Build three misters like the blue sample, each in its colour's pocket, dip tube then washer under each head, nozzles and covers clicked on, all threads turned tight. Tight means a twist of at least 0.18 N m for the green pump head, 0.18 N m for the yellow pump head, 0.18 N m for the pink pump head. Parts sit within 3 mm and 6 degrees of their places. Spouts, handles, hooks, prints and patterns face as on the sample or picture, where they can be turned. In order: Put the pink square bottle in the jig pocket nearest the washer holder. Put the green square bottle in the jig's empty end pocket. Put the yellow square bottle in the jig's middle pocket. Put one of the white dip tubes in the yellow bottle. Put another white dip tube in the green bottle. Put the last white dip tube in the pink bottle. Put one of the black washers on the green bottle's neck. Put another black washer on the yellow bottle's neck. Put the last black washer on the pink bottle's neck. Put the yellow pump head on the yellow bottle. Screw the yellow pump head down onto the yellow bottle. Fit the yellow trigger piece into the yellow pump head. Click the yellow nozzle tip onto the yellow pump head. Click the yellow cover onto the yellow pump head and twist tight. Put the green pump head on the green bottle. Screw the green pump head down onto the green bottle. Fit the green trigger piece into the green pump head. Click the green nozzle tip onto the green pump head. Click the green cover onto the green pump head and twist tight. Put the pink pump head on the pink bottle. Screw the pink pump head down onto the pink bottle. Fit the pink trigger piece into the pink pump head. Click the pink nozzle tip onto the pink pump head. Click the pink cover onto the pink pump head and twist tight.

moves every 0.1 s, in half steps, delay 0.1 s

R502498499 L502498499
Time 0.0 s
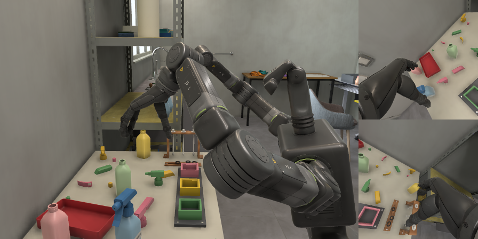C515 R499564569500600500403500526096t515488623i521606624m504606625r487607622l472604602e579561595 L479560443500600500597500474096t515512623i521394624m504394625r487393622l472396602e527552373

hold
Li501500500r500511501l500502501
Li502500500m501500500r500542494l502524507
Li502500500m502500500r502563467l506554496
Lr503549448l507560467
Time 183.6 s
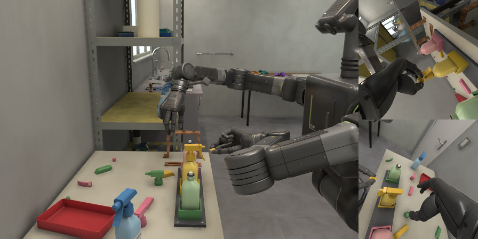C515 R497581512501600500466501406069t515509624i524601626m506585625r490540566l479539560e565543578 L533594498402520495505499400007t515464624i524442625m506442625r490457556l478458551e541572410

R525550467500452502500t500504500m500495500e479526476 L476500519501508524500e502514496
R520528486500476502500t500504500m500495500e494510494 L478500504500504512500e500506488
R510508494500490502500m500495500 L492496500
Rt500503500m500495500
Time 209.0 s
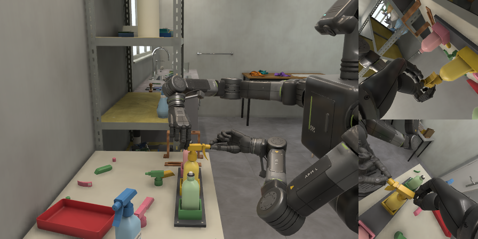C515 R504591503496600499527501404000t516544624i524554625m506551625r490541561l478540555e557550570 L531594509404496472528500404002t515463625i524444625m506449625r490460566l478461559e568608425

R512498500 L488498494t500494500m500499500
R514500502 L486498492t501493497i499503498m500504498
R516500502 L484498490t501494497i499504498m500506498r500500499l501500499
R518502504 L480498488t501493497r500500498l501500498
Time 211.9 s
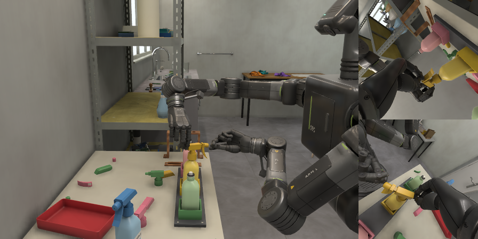C515 R503592503496600500527501404000t516553621i526553625m505541620r489543556l478542551e556550569 L532594509404496472528500404000t516447619i525448625m505459619r490457556l478459551e569609426

Rt501512494i496490496m500499500r500501498l500501498
Rt500503498i497494498m500503503r500501498 Li496515493
Rt499495501i498499500m500507505r500501498l500501498 Lm500503499
Rt498494501i499499500r500500501l501500501 Li495513494r500499499l500499499
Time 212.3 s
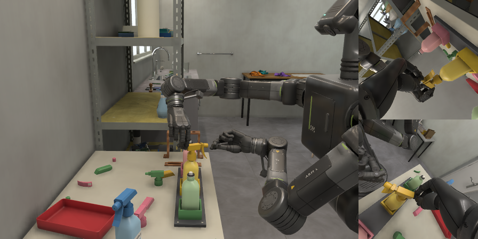C515 R503591502496600500527501404000t516552621i525555626m505541620r490544554l478543549e556550569 L533594509404496472528500404000t516447619i525450624m505460619r490457556l478459551e569609426

Rt498495501r500499503l501499503 Lt501494496i496506498m500499501r500499498l500499498
Rr500498504l501498504 Lt500502500i499502500m500496503
R502498498500498500500t497495501i500499499m499508504r500499503 L502498498500500502500t500505501i501501500m499494504
R502498496500494500500t497487502i501505500m499516505r500499504l501498503 L500500500498500506500t499513503i502495501m499487506r500502502l500501501
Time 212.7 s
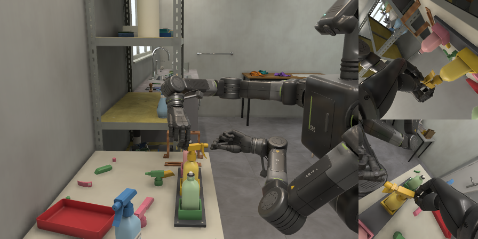C515 R503591502496600500527501404000t517550621i525556626m505541621r490542558l478541553e556550569 L533594509404496472528500404000t515447619i525450625m505460619r490456554l478458549e569609426

R502498492502490500500t497476503i501513501m499525506r500499504l501498503 L498502502498502512500t498523504i502485503m500478507r500502506l501502505e504506496
R502496492502488500500t497473502i501515501m500524504l501498504 L498504502496504516500t497527504i502484502m500474507r500503510l501503509e508510492
R502496490502486500500i499511500m501515501r500500502l500500505 L498506502494504518500i499488501e510510490
R504496490502484500500t500493500i498505499r500500502l500501503 L498504504494504518500t499509501i498495499m500492500e508506492
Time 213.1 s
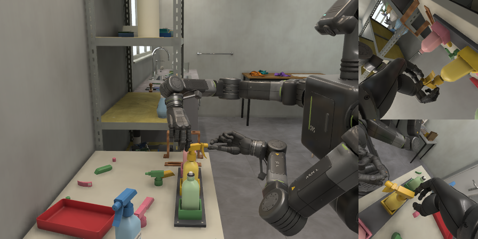C515 R503591502496600500534501406027t514526624i526569627m504567626r490541562l479539557e554550567 L532595510404487474526500404018t514470623i527435627m505438626r490460562l479461556e570610424

R504498490502484500500i499501499m501502499r500500502l500500502 L494502502496504514500m501497500r500500502l500500502e508506494
R504498492502486500500r500500502 L488498498498502508500t501501501
R504498494500490500500r500500502 L482494494m501499500e504506494
Rt501501501i499499500m501500500 L480492492
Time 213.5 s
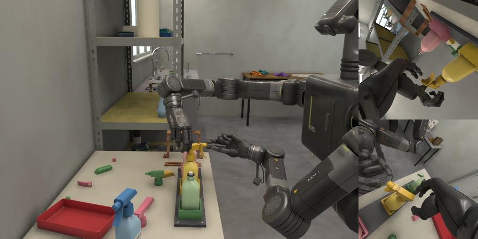C515 R503591500496600500543502410034t514522624i525572626m506571625r490541565l479539560e553550564 L530595511405479476525499403027t514475623i525432626m506433626r490460565l478461559e571611423

R502498498r500499501 L484494492t501499500i499500499
Lt501499501m500500499
L498496498
hold
